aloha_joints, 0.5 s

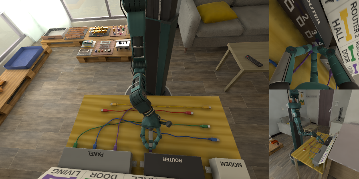R joints -32 5 103 34 -74 45, 479 316 45, 74 43 -51, 65 -62 43, 6, tips 0 -16 151, 2 1 150, -13 7 152. Torso joints 568. Base. Camera 574 367 684, -42 -39 -82, -57 82 -10
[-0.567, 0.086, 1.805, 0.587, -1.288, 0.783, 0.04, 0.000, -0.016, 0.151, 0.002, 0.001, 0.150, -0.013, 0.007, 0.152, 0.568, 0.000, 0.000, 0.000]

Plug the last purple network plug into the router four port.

[-0.569, 0.111, 1.773, 0.586, -1.282, 0.781, 0.00, 0.000, 0.000, 0.142, -0.006, -0.005, 0.144, 0.005, -0.009, 0.138, 0.568, 0.000, 0.000, 0.000]
